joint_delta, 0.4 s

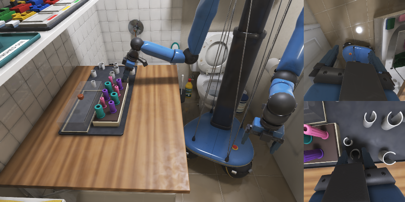R joints 62 5 108 0 -88 0, 300 -627 59, 20 -37 -91, -88 -47 0, 46. L joints -9 15 98 0 -113 9, 510 150 55, 0 0 -100, 0 -100 0, 94. Torso joints 668. Camera 1078 -10 683, -66 -37 -66, -46 89 -4

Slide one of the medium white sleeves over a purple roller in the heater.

R500493474500534500484
